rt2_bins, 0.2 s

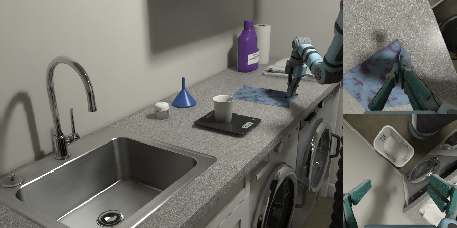R 522 -387 216, 0 0 -100, 0 100 0, 120. L 472 209 32, 21 5 -98, -94 -28 -21, 2. Camera -1048 954 580, 92 -12 -36, -14 -99 -5

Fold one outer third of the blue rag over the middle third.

0 128 128 128 128 128 128 0 128 128 128 128 128 128 253
